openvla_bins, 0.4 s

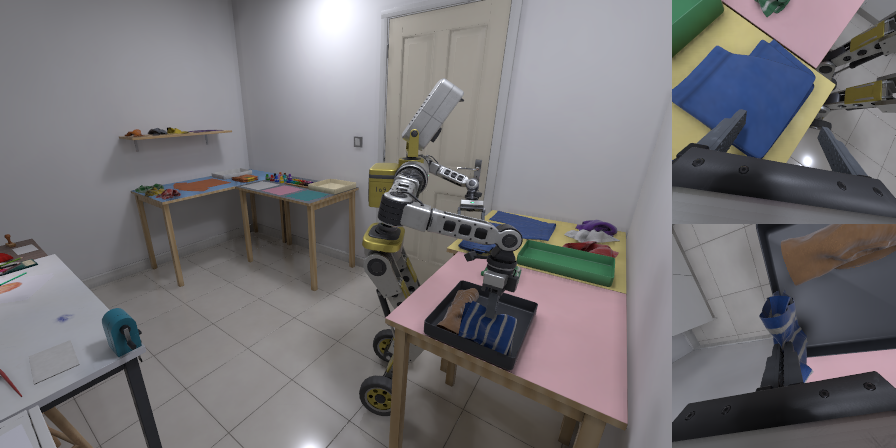R 415 237 876, -8 97 23, 63 -13 77, 3. L 688 -1 1674, -14 97 -21, -96 -8 26, 100. Base. Camera 1429, -2 -94 -34

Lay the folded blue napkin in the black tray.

133 130 136 119 127 135 0 128 128 128 128 128 128 232 128 128 128
